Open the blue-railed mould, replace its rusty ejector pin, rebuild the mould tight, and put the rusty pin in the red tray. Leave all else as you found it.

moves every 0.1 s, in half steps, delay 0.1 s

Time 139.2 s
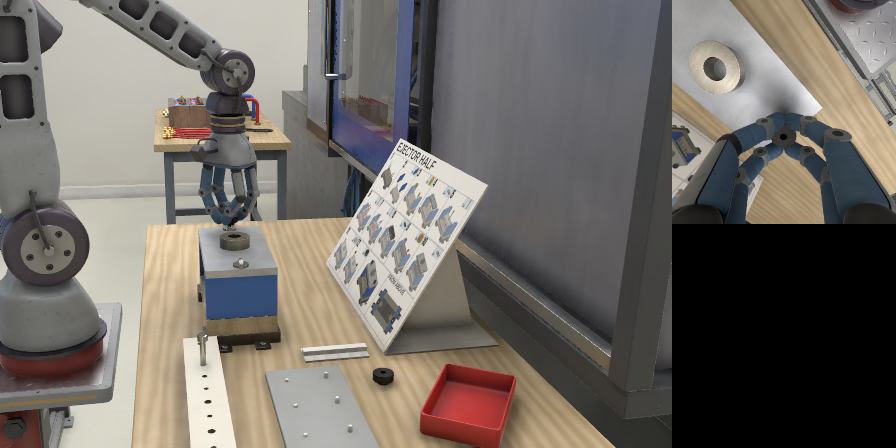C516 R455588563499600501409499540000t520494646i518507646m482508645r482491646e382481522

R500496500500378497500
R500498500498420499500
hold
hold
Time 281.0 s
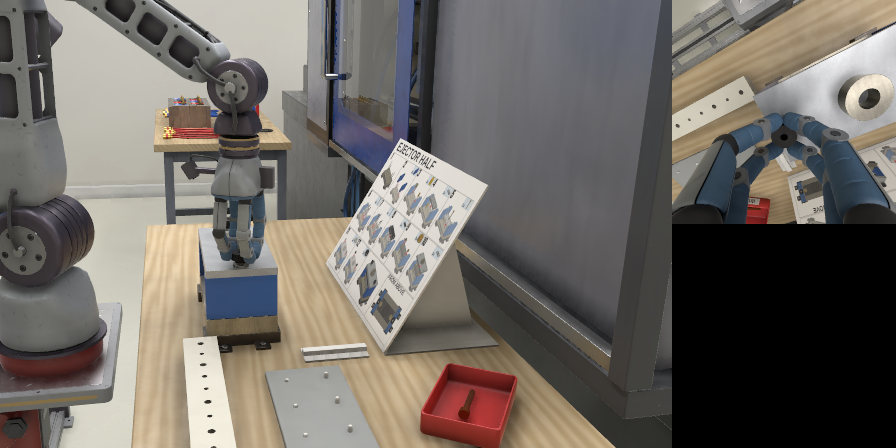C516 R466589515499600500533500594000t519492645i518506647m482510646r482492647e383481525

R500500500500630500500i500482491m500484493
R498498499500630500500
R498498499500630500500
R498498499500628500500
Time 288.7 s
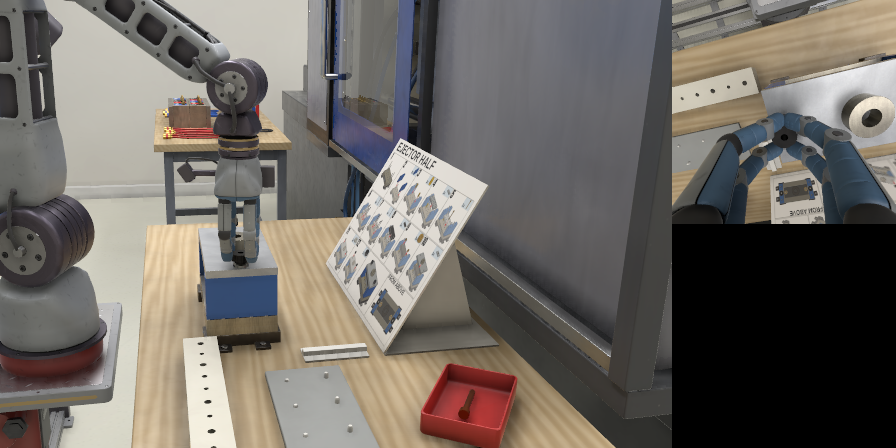C516 R465589514499600500511500599000t519495646i518506646m482510646r482491646e383481525

R500498500500630500500i500486493m500484493
R500498500500628500500
R500500500500628500500
R501500498500630500500
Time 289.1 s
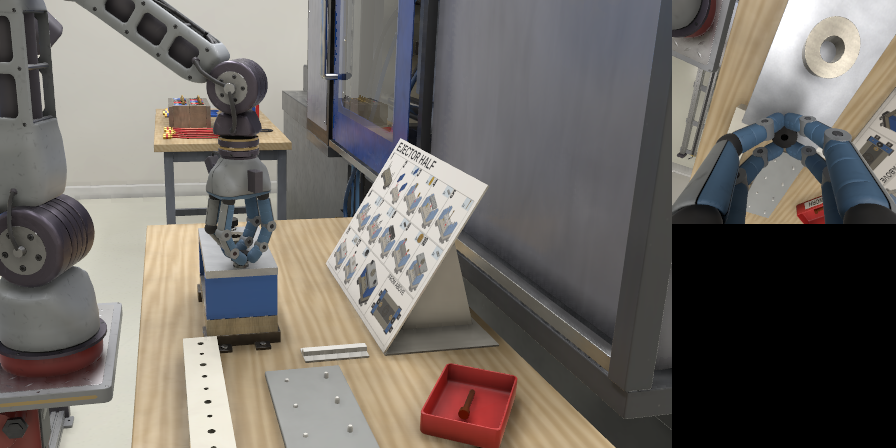C516 R465589515499600500584500554000t519495646i518506646m482509646r482491646e383481525

R501498498500630500500
R501498498500630500500
R501498498500628500500
R500498497500630500500
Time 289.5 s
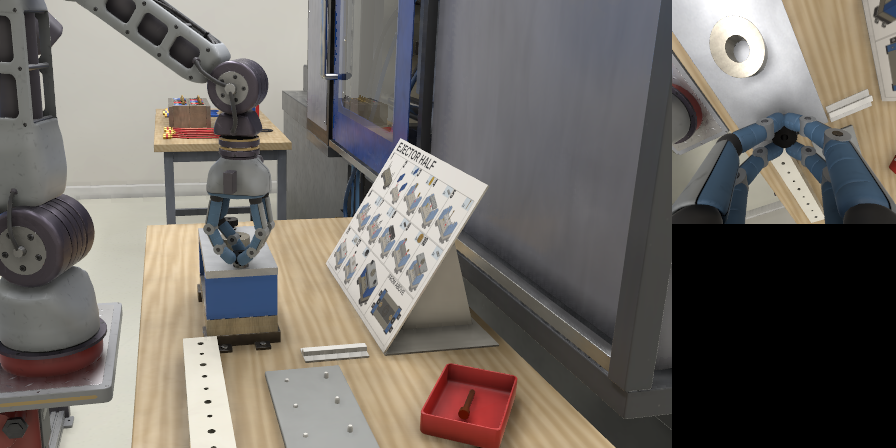C516 R466589515499600500595501468000t519495646i518506646m482509646r482491646e383481525

R498500499500630500500
R498500499498630499500
R498498499498628499500
R498498499500628500500
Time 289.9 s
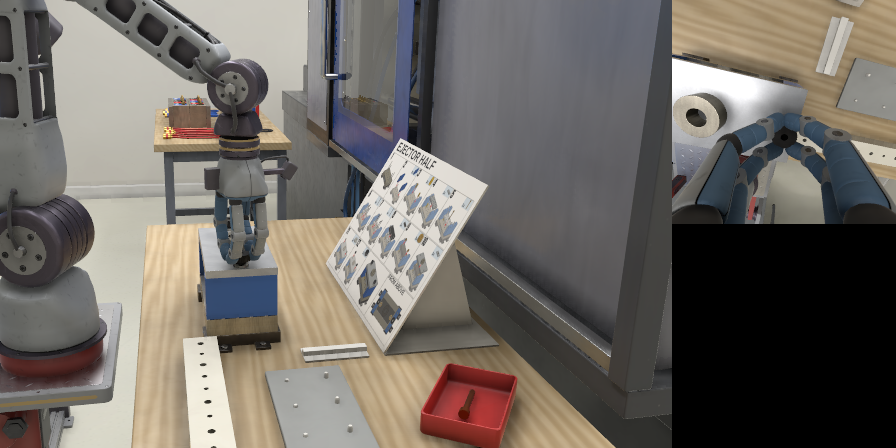C516 R466589515500600500534500406000t519495646i518506646m482509646r482491646e383481525

R498500499500630500500
R498498499500630500500
R498498499500630500500
R498498499500628500500
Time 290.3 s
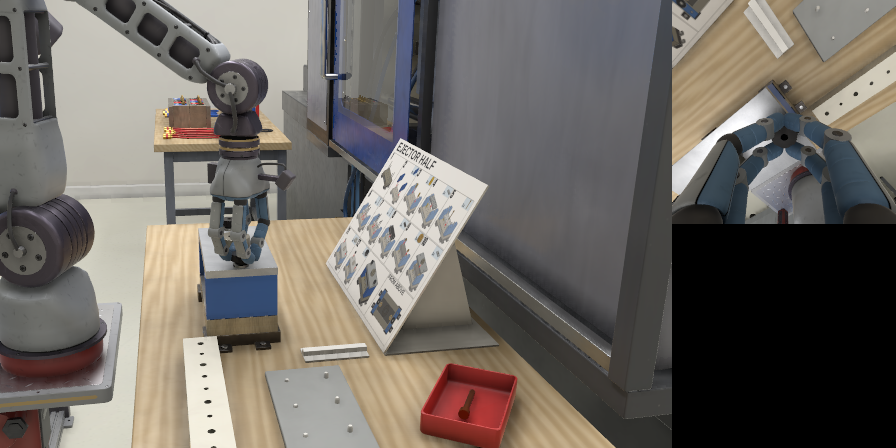C516 R466589515500600500448500415000t519495646i518506646m482509646r482491646e383481525

R498500499500628500500
R497498500500622500500
R497498500500580500500
R497498500500534500500
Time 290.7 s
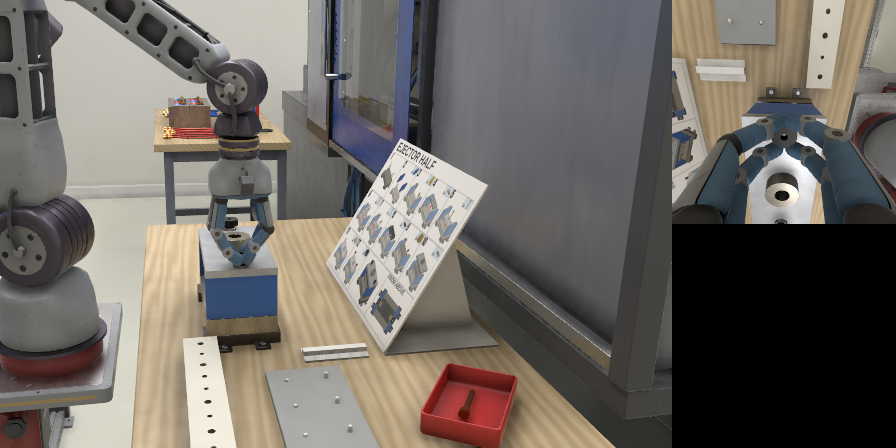C516 R466589514500600500402500483000t519495646i518506646m482509646r482491646e383481525

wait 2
Rm500485493r500515493
Rt499505497i500492495m500491495r500510495
R499500502500500500500t499495500i500503499m500501499r500499499
R500500500500492500500t499488501i500511501m500509501r500492501
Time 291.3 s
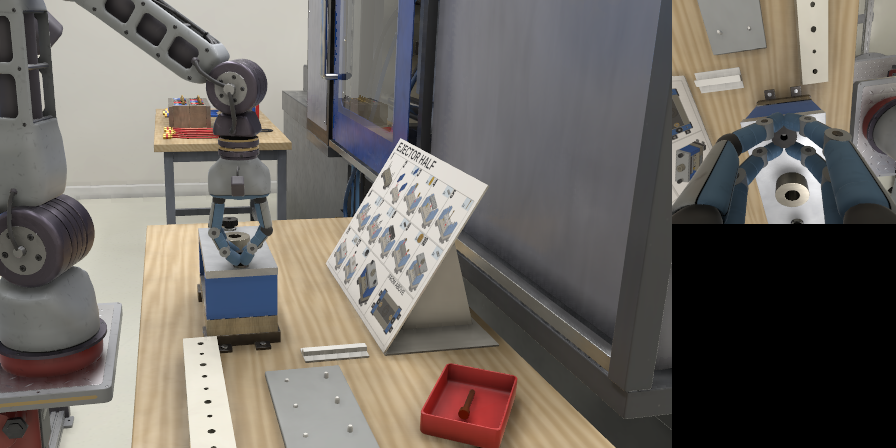C516 R466589514500600500401500489000t519494646i518506645m482509646r482490646e383481525

R500498500499452502500t500487501i500513502m500510501r500491501
R500498500499404502500t500489501i500513502m500510501r500491501
R499500502500376500500t500496500i500506500m500505500r500495500
R500500500500372500500i500501500m500501500r500499500
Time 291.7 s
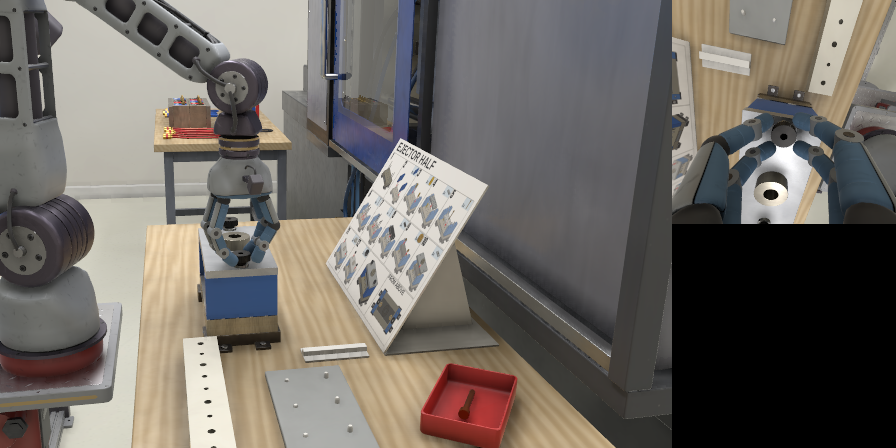C516 R466589514500600500414499449023t519480647i518519647m482519647r482481647e383481525

R500500500500372500500t500501500m500499500
R500500500500372500500t500501500
R498500499500370500500t500501500i500499500
R500500500500370500500
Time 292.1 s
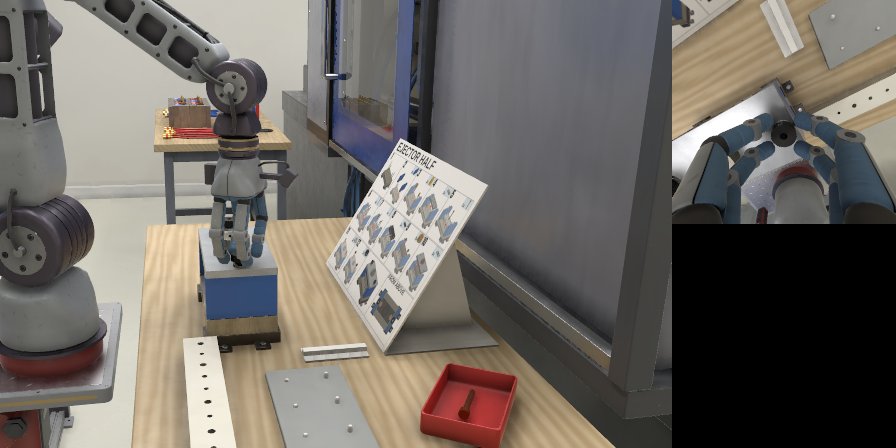C516 R465589515500600500485500401022t518481647i518519647m482519646r482481647e383481525

R500500500500372500500
R500500500500372500500
R500500500500372500500
R500500500499370502500
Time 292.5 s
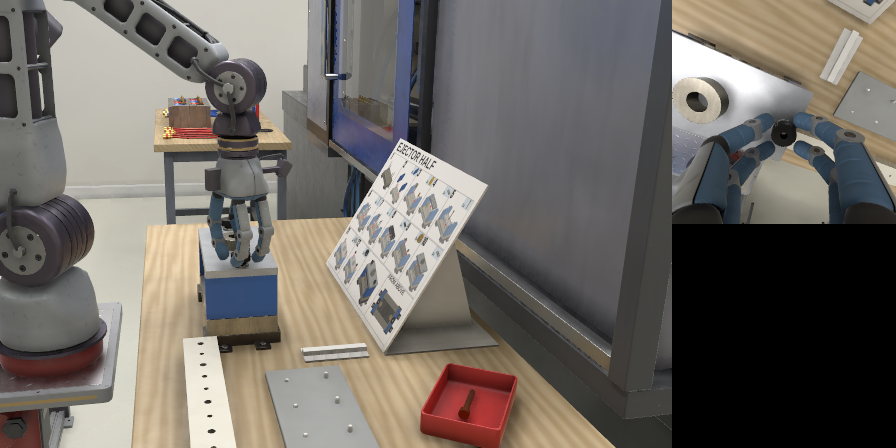C516 R465589514500600500568500426021t518481647i518519647m482519646r482481647e382481525

R500500500499370502500
R500500500500372500500
R500500500500372500500
R500500500500372500500
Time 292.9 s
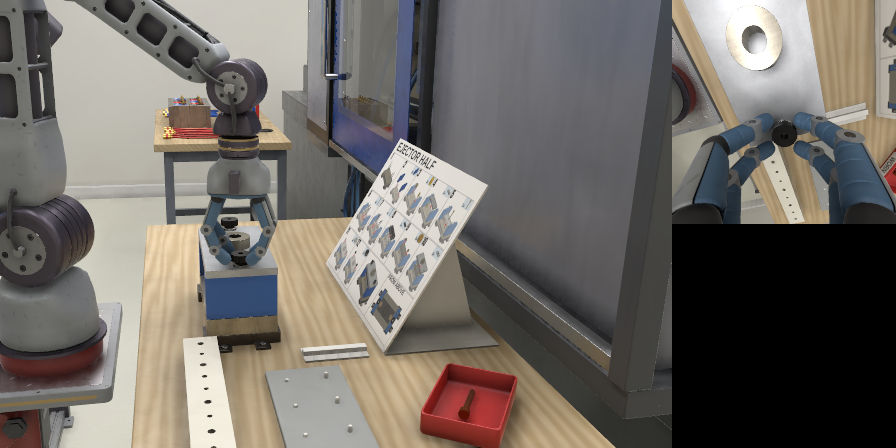C516 R465589514500600500600500506021t518481647i518519647m482519646r482481647e383481525

R500500500500370500500
R500500500500370500500
R500500500499372502500
R500500500499372502500
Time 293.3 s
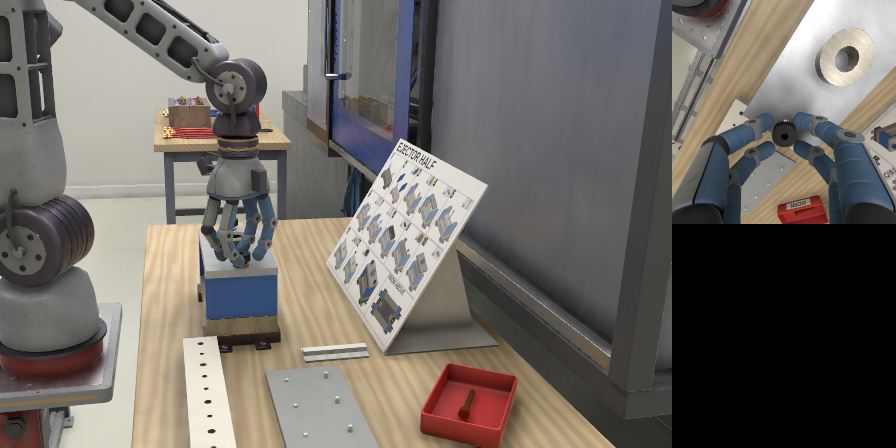C516 R465589514500600500557500582021t518481647i518519647m482519646r482481647e383481525

R500500500500372500500
R500500500500370500500
R500500500500370500500
R500500500500372500500
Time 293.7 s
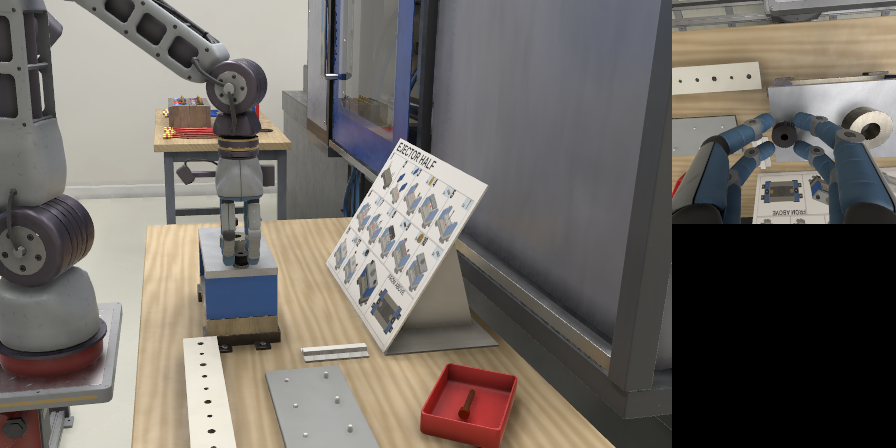C516 R465589514500600500472500596021t518481647i518519647m482519646r482481647e383481525

R500500500500372500500
R500500500500380500500
R500500500500420500500
R500500500500466500500
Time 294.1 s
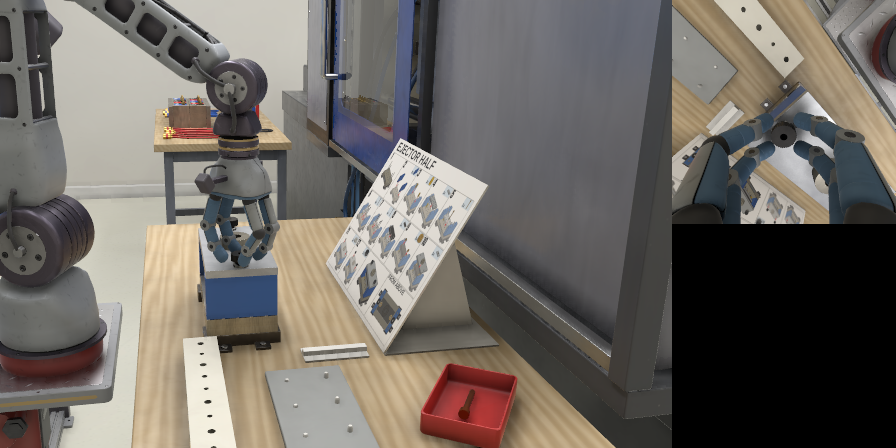C516 R465589514500600500410500543021t518481647i518519647m482519646r482481647e383481525

hold
hold
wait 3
R500502500
hold
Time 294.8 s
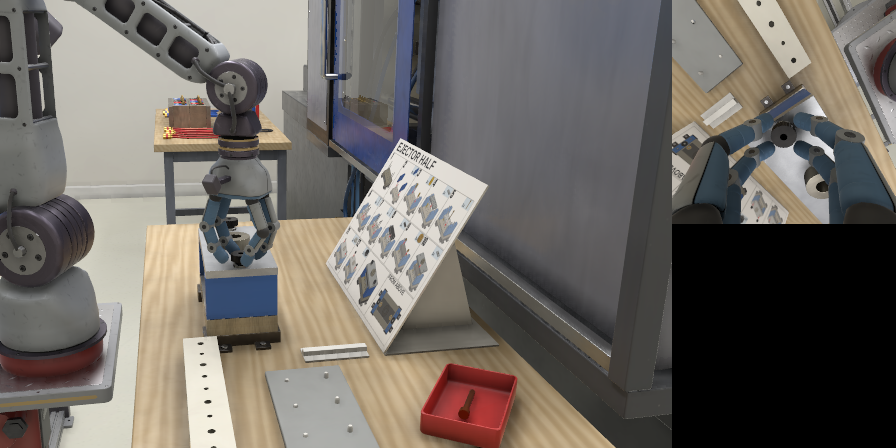C516 R465589514500600500407500537021t518481647i518519647m482519646r482481647e383481525

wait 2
Rt500503500i500496500m500497500r500503500
Rt500505500i500495500m500495500r500505500
R500500500500498500500t500505500i500495500r500505500
Rt500505500i500495500m500495500r500505500
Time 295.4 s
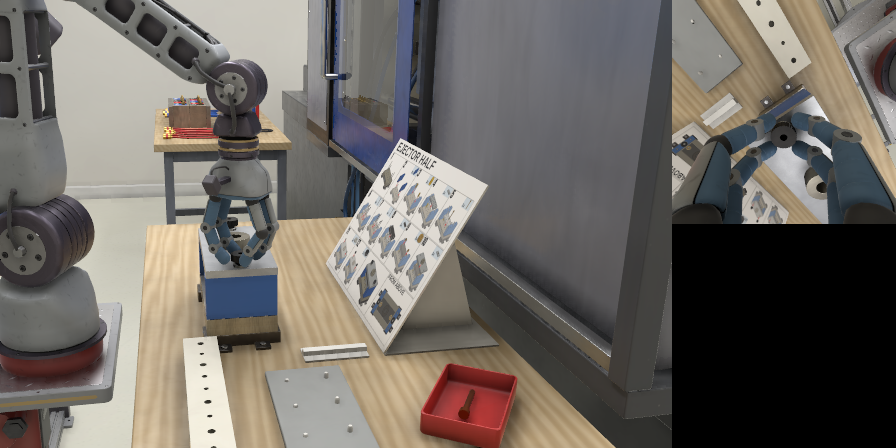C516 R465589514500600500407500537014t518485647i518515647m482516647r482484647e383481525

Rt500505500i500495500m500495500r500505500
R500500500500506500500t500505500i500495500m500495500r500505500
R500500500500548500500t500505500i500495500m500499500r500501500
R500500500500594500500t500505500i500499500
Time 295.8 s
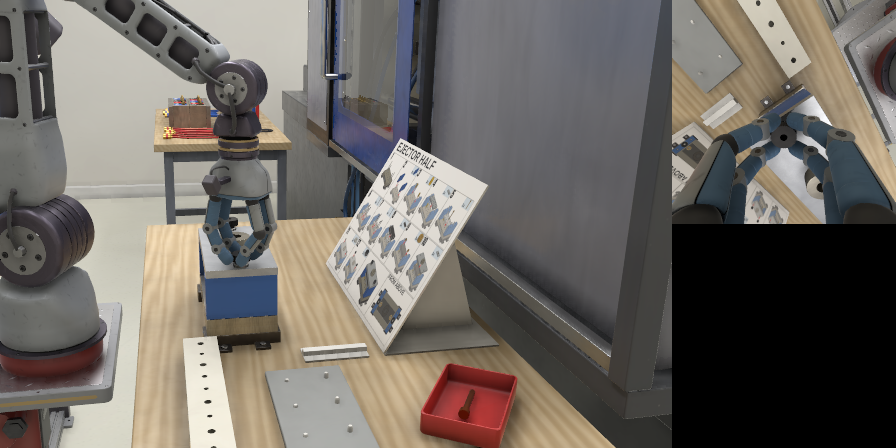C516 R465589514500600500408500540005t519490647i518511647m482512647r482488647e383481525

R500500500500622500500i500498499m500498499r500502499
R500500500500628500500t500505498i500493497m500491497r500508497
R500500500500630500500t500508495i500486494m500485494r500514494
R500500500500630500500t500512494i500481492m500480492r500519492
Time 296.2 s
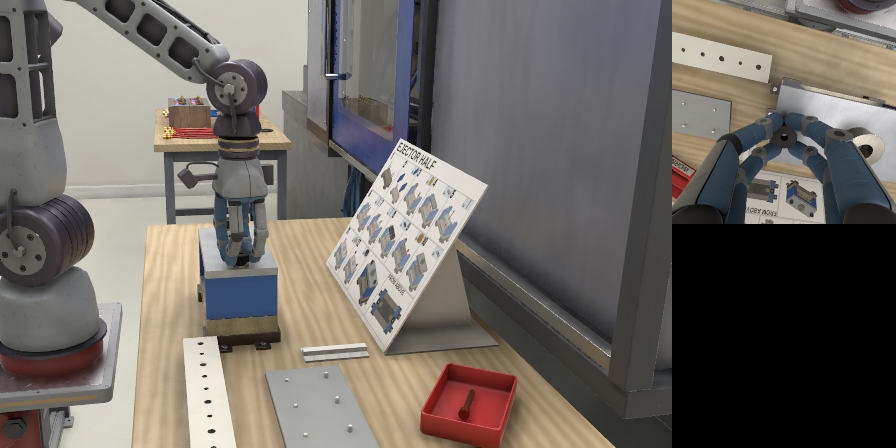C516 R465589514500600500467500594000t519493647i518509647m482511647r482490646e383481525

R500500500500628500500i500483492m500482492
R500500500500628500500
R500500500500628500500
R500500500500630500500
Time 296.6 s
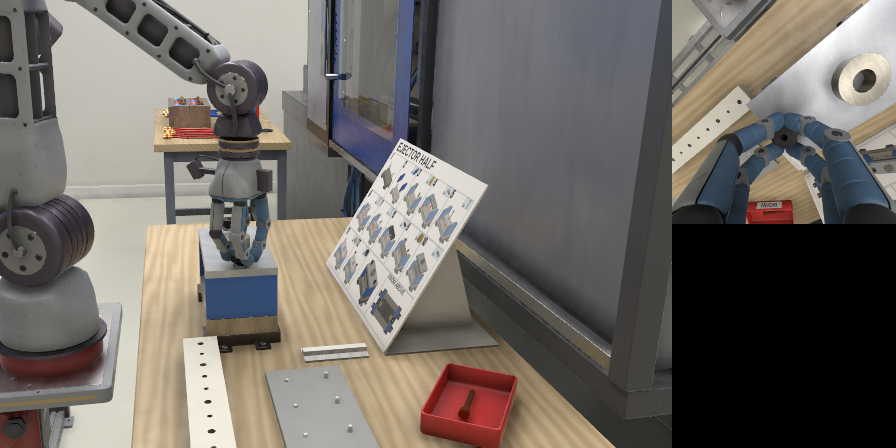C516 R465590515499600500553500585000t520495646i518507646m482509646r482492646e383481525

R498500499500630500500
R498500499500630500500
R498500499500628500500
R500500500500628500500
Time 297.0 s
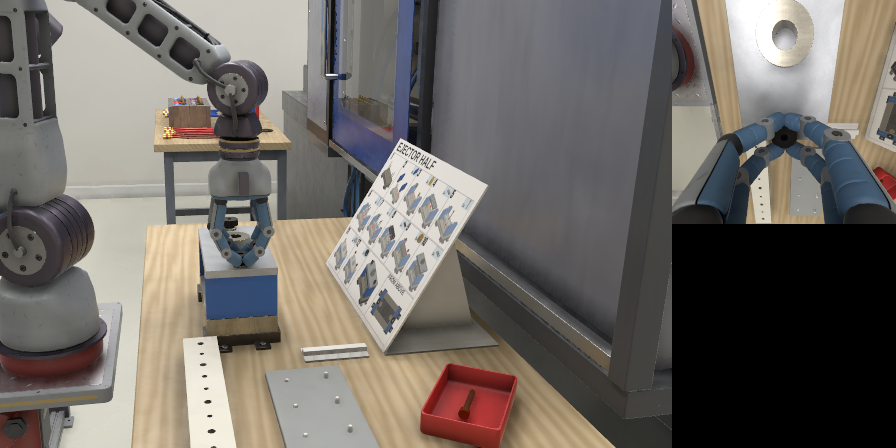C516 R466590515499600500599501512000t520495646i518507646m482509646r482493646e383481525

R498500499500628500500
R498500499500630500500
R498500499500630500500
R498500499500628500500
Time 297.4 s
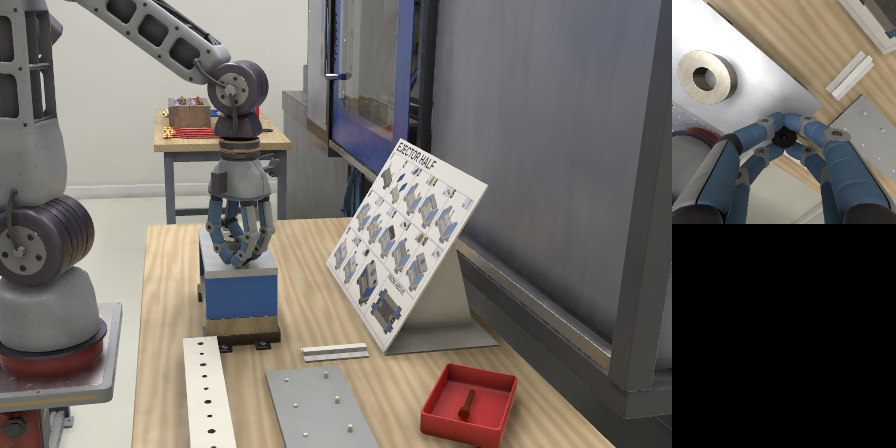C516 R466590515499600500572501430000t520495646i518507646m482509646r482493646e383481525

R498500499500628500500
R497500500500630500500
R497500500500630500500
R499498502500620500500t499508496i500486493m500483492
